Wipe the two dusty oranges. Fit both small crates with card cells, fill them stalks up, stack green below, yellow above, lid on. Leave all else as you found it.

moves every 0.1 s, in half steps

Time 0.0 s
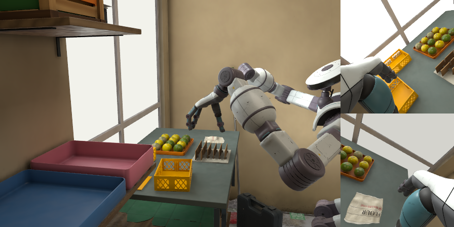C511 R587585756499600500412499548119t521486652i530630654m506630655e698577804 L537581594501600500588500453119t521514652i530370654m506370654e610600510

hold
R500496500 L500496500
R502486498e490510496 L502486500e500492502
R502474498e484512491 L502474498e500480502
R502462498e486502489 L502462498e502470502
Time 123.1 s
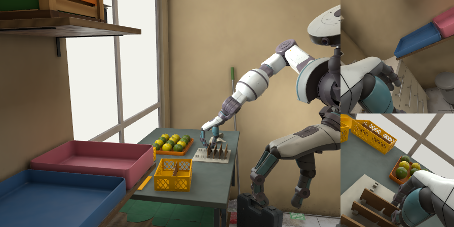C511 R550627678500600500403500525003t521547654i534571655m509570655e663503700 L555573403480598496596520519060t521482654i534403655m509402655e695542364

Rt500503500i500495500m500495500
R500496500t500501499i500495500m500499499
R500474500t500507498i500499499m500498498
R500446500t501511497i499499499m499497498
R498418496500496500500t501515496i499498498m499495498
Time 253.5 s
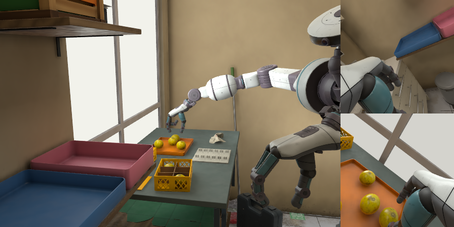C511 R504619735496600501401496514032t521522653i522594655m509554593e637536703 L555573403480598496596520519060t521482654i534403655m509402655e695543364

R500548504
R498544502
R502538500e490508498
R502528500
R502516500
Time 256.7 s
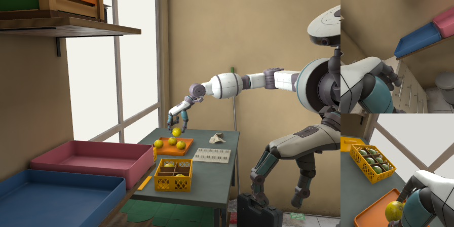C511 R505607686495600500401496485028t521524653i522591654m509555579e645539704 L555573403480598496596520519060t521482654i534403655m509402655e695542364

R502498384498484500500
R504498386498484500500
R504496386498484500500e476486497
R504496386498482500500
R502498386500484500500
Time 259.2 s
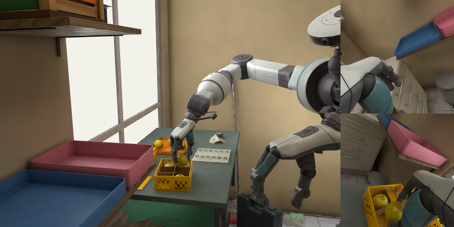C511 R508611582497600497421495438029t521524653i522591654m509555579e596521686 L555573403480598496596520519060t521482654i534403655m509402655e695543364

R500536506t502510499i501490499 Le500500500
R498530502t501509499i501491499e492508496
R502536502i501492499e492510498
R498518498t500509499
R502516500t500508499
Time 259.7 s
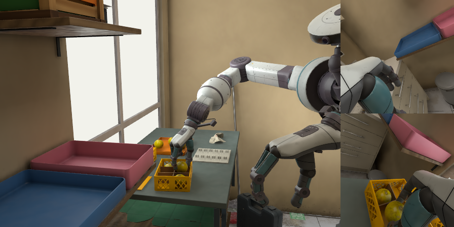C511 R507620583497600497421496438030t522524653i522591655m509556579e595524686 L555573403480598496596520519060t521482654i534403655m509402655e695542364

R504512500i501492499
R500502500
hold
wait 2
Rt500504499i501496499
Rt500499500i500499500
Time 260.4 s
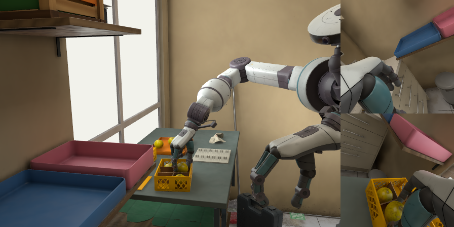C511 R508621583497600497421496438031t522523653i522592655m509556579e595525685 L555573403480598496596520519060t521482654i534403655m509402655e695542364

Ri500501500
hold
R500498500t500499500i500501500
Ri500501500
R500484502t500499500
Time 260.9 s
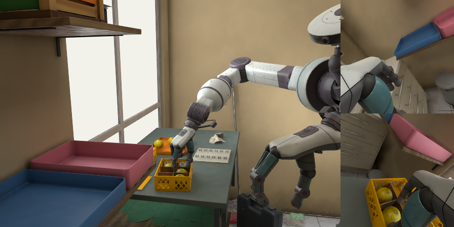C511 R508620583497600497421496438033t522521653i522594655m509556579e595525685 L555573403480598496596520519060t521482654i534403655m509402655e695542364

R500460502m500499504
R497438518t500501500m500500507
R490432542t500501500m500500507
R483446571m500500507e551494528
R478472593m500499506e551510528
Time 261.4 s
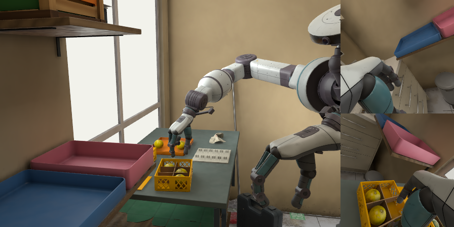C511 R505607594496600497421495438033t522522653i522594655m509555588e602520689 L555573403480598496596520519060t521482654i534403655m509402655e695542364

R476496605m500499506e551518528
R472500607e545518524
R474506605e539518520
R474502605e535518517
R474504605e531518515
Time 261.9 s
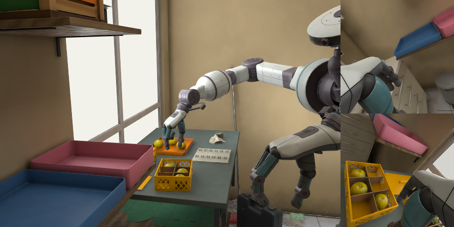C511 R499607621497600497421495438032t522522653i522594655m509554593e614525696 L555573403480598496596520519060t521482654i534403655m509402655e695543364

R472502607e524514511
R474506607502502500500e520514509
R474502605
R476504605
R474502605
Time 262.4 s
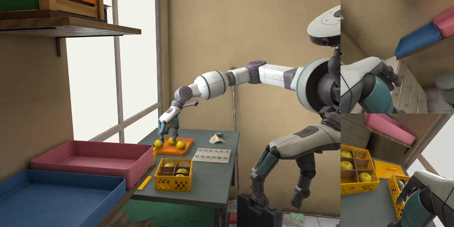C511 R493607646496600497421496439032t522522653i522594655m509554593e619529698 L555573403480598496596520519060t521482654i534403655m509402655e695543364

R474504605
R472502605
R472504605
R474504607
R476504607
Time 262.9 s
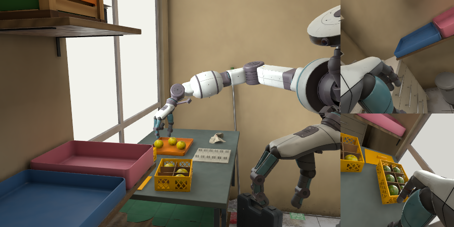C511 R486608676497600497421496439032t522522653i522594655m509554593e616530697 L555573403480598496596520519060t521482654i534403655m509402655e695543364

R474502607
R472502605
R474504605e457518480
R476512595502502500500e455518478
R481526579e455520476
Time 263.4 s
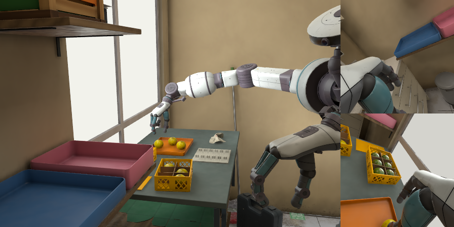C511 R479610702496600497421495439032t522522653i522594655m509554593e606533692 L555573403480598496596520519060t521482654i534403655m509402655e695543364

R486534554
R493542528
R498530508
R498514500
hold
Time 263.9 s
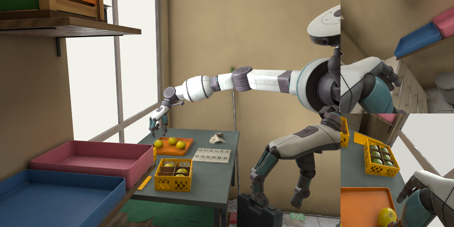C511 R478617707497600498421496439032t522522653i522594655m509554593e599537689 L555573403480598496596520519060t521482654i534403655m509402655e695542364

hold
hold
R502518500t500498500i500502500
R502536498
R502548498498500500500
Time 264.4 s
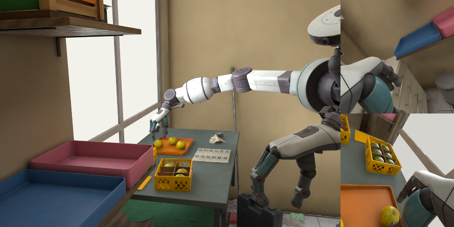C511 R478621707497600498421496439034t522520653i522596655m509554593e599538689 L555573403480598496596520519060t521482654i534403655m509402655e695542364

R500546500
R500538500
R500530498
hold
R502506500
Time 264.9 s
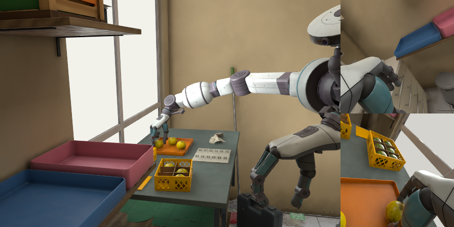C511 R478629707497600497421495439035t522520653i522596655m509554593e597543687 L555573403480598496596520519060t521482654i534403655m509402655e695542364

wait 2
Rt500503500i500498500
Rt499506500i500495500
Ri500495500
Rt500501500i500498500
Rt501505499i501494499m500500499
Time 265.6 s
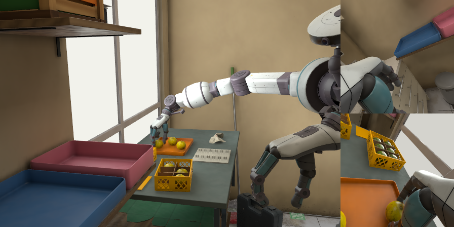C511 R478629707496600497421495439031t521523654i521594655m509554593e597543687 L555573403480598496596520519060t521482654i534403655m509402655e695542364

Rt501511498i501489498m500499496
Rt501515497i502485497
Rm500500496
R500502500t501515498i502486498m500500496
R500500500m500500496
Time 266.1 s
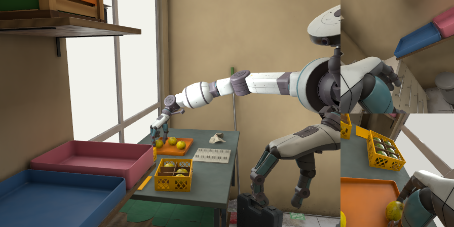C511 R478629707496600497421495439028t522525653i522592654m509554587e597543687 L555573403480598496596520519060t521482654i534403655m509402655e695542364

R500494500m500500496
R500472500
R500446498m500500496
R502418490
R507406478m500500497
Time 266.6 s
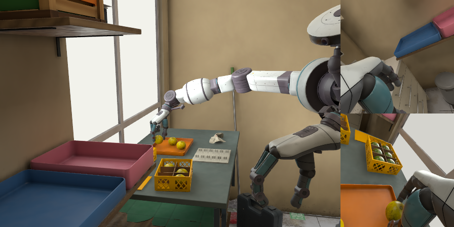C511 R478620706496600497421495439027t522525653i522592655m509554581e600538689 L555573403480598496596520519060t521482654i534403655m509402655e695542364

R514420450m500501498
R523448421
R530476401
R532490397m500501499
R532496395
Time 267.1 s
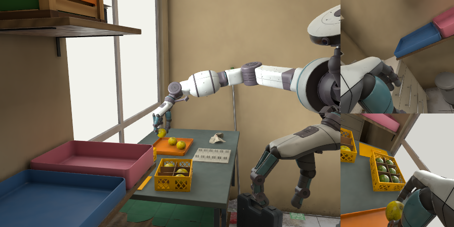C511 R484607687496600498420496440028t522525653i522592655m509555579e614531696 L555573403480598496596520519060t521482654i534403655m509402655e695542364

R532496395500498500500
R530496393
R530496395e522504511
R530496395
R534498395
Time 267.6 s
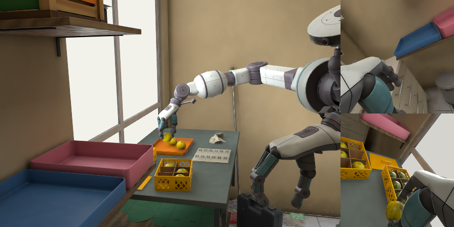C511 R492607660496600499421496439028t522525653i522592655m509556579e621530699 L555573403480598496596520519060t521482654i534403655m509402655e695543364

R532496395
R532496395
R530496395
R530496393
R530498395e482492493
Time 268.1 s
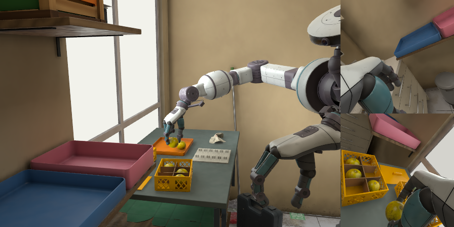C511 R500606632496600498421496439028t522525653i522592655m509556579e621528698 L555573403480598496596520519060t521482654i534403655m509402655e695543364

R532498395e480496493
R532498397
R530496399
R527506411
R523514427500498498500
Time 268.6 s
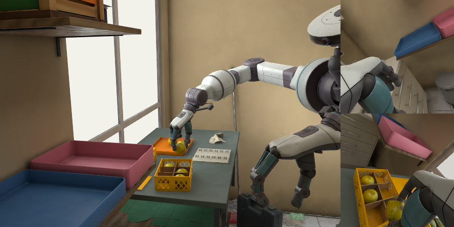C511 R508606607496600498421496439028t522525653i522592655m509556579e614525696 L555573403480598496596520519060t521482654i534403655m509402655e695542364

R514526454
R505530478
R502524494
hold
hold
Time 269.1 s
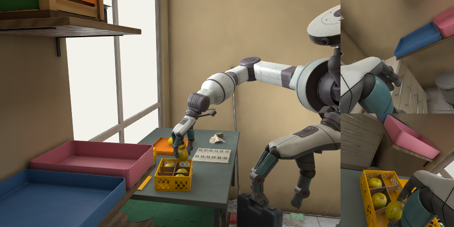C511 R510612600497600498421497438028t522525653i522592655m509556579e610524694 L555573403480598496596520519060t521482654i534403655m509402655e695542364

hold
R502510502498500502500t500512498
R504522504t500511498i501488498
R504532504t500509498i501489498
R502532500i501490499
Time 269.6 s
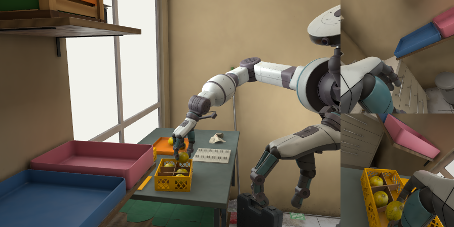C511 R510615601496600497421495438029t522525653i522592654m509556579e610525694 L555573403480598496596520519060t521482654i534403655m509402655e695542364

R500530500t500509499i501491499
R500522500t500509499
R500514500t500508499
R502510500i501492499
hold
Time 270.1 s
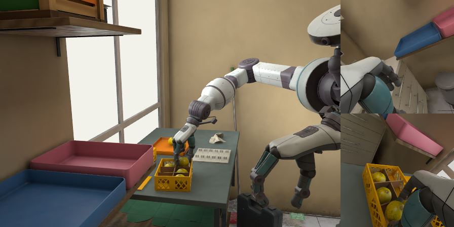C511 R510620601496600497421495438029t522524653i522592655m509556579e608526693 L555573403480598496596520519060t521482654i534403655m509402655e695542364

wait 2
Rt500504500i500496500
Rt500501500i500499500
Rt500499500i500501500
hold
Rt500499500
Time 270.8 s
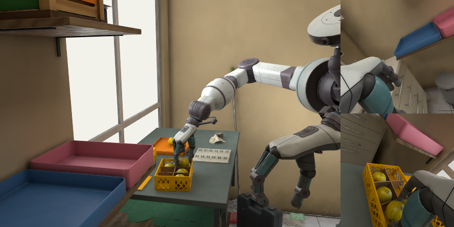C511 R510621601496600497421495438032t521523653i521594655m509556579e608526693 L555573403480598496596520519060t521482654i534403655m509402655e695542364

Rt500499500i500501500
R500498500
Ri500500499e502510502
R500484502t500499500i500499500m500499503
R500458504m500499508
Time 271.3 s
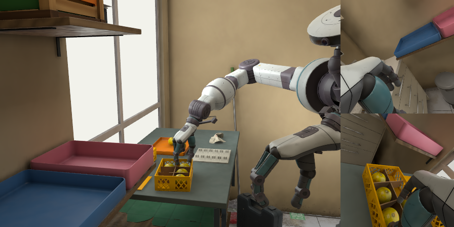C511 R510620601496600497421496438032t522522653i521594654m509555579e609527694 L555573403480598496596520519060t521482654i534403655m509402655e695543364

R499434520m500499508
R502432548m500500507
R501448578m500500506
R500476600
R500498610m500500503
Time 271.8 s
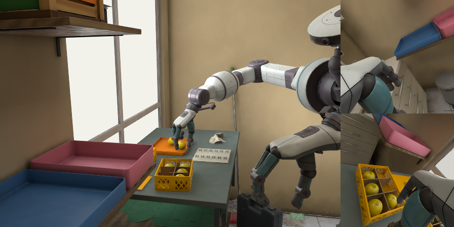C511 R510606615496600497421495438032t521522653i521594655m509554591e622528699 L555573403480598496596520519060t521482654i534403655m509402655e695543364

R500506612m500500502
R500504612
R500506612
R500504612502502498500
R500504612
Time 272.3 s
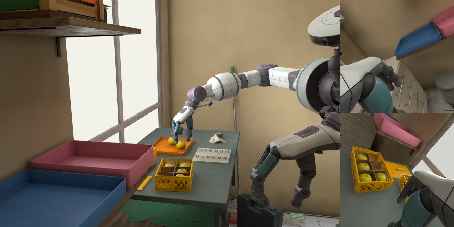C511 R511608644496600497421495439032t521522653i521594655m509554593e635534703 L555573403480598496596520519060t521482654i534403655m509402655e695543364

R500504612
R500506612
R500506612
R500506612
R500506612
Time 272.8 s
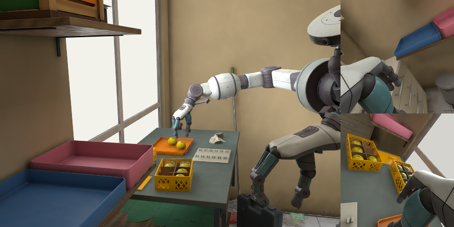C511 R511609676497600497421496439032t521521653i521594655m509554593e641537704 L555573403480598496596520519060t521482654i534403655m509402655e695543364

R500504612
R500512602
R501524586
R500536558502502498500
R499540530
